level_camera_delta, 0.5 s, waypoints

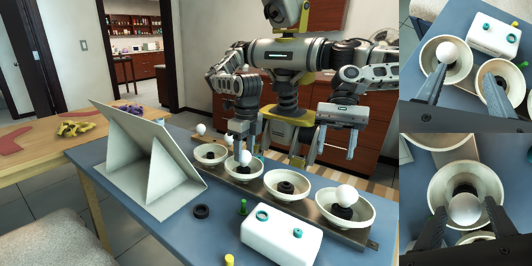R 124 333 592, 0 100 1, 70 -1 71, 53. L 322 271 478, -34 72 -61, -88 0 48, 51. Base. Camera 450, -1 40 92, 100 4 0

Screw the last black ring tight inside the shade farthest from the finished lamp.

R500435499 L500500500
